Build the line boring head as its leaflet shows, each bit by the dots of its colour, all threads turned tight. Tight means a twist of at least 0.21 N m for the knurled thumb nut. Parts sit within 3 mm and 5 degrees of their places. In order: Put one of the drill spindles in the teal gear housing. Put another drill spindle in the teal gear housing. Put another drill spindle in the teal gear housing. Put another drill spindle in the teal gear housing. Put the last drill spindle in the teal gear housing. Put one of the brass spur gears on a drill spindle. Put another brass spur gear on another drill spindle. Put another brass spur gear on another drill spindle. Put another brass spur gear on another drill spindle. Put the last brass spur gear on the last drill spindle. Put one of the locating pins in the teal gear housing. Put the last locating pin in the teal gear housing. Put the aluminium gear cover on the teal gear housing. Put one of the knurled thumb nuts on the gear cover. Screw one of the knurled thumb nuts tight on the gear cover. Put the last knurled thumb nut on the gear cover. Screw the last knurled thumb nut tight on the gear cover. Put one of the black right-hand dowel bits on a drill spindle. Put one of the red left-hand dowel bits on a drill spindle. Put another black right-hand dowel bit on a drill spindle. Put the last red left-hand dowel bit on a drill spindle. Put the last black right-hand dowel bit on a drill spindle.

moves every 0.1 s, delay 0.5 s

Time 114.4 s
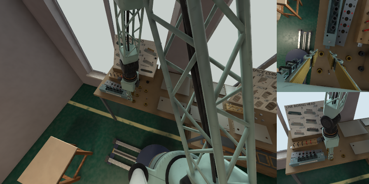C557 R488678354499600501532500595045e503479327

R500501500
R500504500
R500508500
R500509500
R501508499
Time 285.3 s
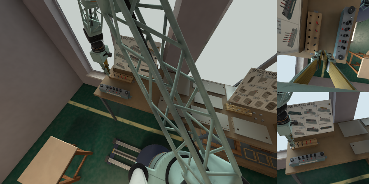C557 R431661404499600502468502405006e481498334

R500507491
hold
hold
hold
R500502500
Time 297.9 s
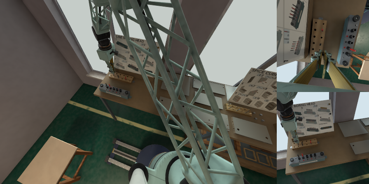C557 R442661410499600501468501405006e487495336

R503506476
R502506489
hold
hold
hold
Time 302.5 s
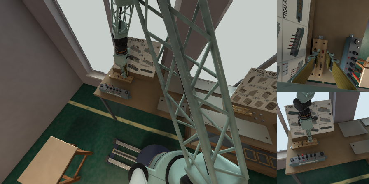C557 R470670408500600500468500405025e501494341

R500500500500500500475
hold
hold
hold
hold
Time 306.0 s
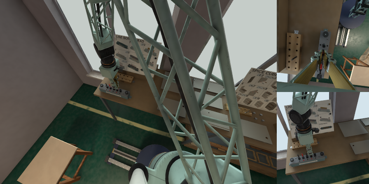C557 R454665372500600500468500405006e490480321

hold
hold
hold
R500498500
R500488500
R500478500
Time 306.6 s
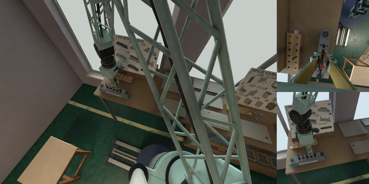C557 R454665372500600500468500405017e490480321

R500471500
R499472503500500500503
R499484512
R498499524
R497513538
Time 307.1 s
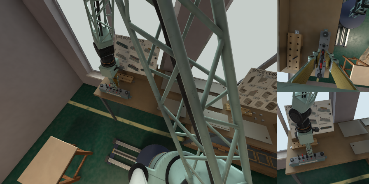C557 R454662372500600500468500405022e490479319

R497517548
R497519552
R496519552
R496520551
R497520548
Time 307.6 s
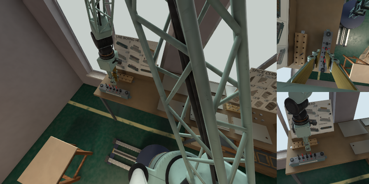C557 R453654379500600500468500405025e494475317

R498520535
R498517522
R499510510
hold
hold
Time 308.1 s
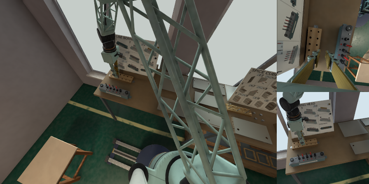C557 R451663406500600498468498405025e492492335

hold
R500508500
R499515500
R499519500
R500516499
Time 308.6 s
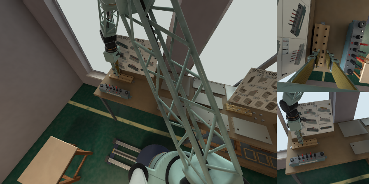C557 R451669415500600499468499405025e491501343

R500509499
R500503500
hold
R500499500500500500475
hold
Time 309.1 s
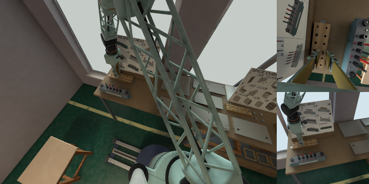C557 R451675415500600500468500405025e490504344

hold
hold
hold
hold
R500499500
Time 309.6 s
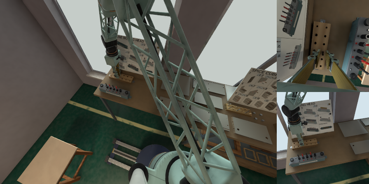C557 R451677415500600500468500405018e489505345

R500490500
R500479500
R501468498
R502466494
R505473481
R507484468
R510491457
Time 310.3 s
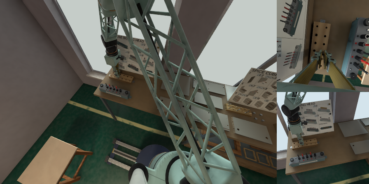C557 R451675414500600500468500405006e490504344

R512491451
R513492449
R512492449
R512494451
R511496454
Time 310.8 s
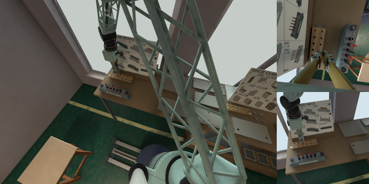C557 R453661407499600501468501405006e493491335

R509502466
R505505479
R502506491
hold
R500500500
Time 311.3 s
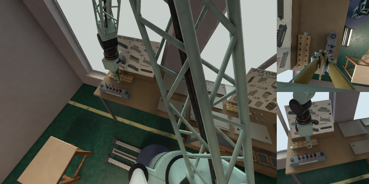C557 R459657380499600502468502405006e496476320

hold
hold
hold
R500502500
R499504500
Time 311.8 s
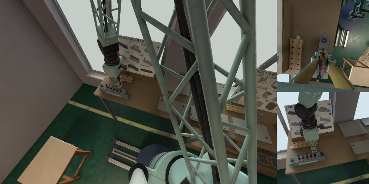C557 R462658369500600500468500405006e496474316

R499509500
R500512500
R500514501
R500513500
R500508500
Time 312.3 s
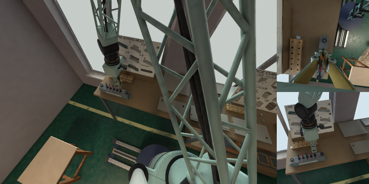C557 R462658369500600500468500405006e496474317

hold
hold
hold
R500501500500500500515
hold
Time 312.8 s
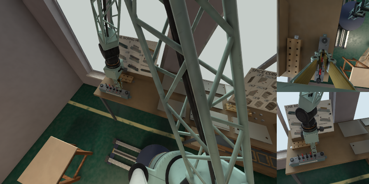C557 R461664369500600500468499405006e494478320

hold
hold
R500494500
R500486500
R500475500
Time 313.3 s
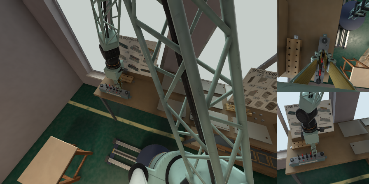C557 R461665369500600500468500405007e493478320

R500465500
R500458500
R500457500
R500464500
R500474500
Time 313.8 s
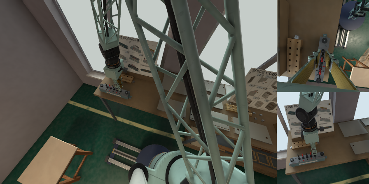C557 R462662369500600500468500405022e495476319

R500485500
R500494500
hold
hold
hold
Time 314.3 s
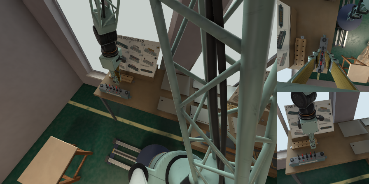C557 R461642369499600501468500405022e502465307

hold
hold
hold
hold
hold
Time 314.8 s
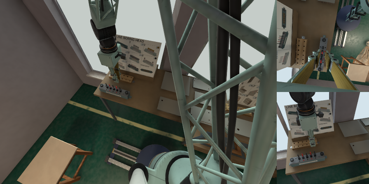C557 R462637369500600500468500405022e503463305

hold
hold
hold
hold
hold
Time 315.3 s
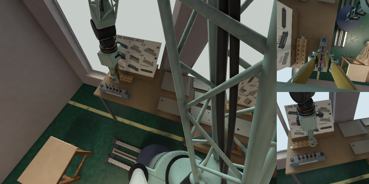C557 R462637369500600500468500405022e503463305

hold
hold
hold
hold
hold
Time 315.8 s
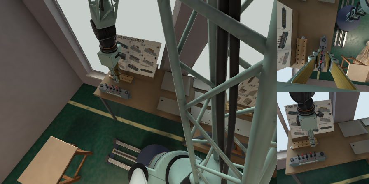C557 R462637369500600500468500405022e503463305

done
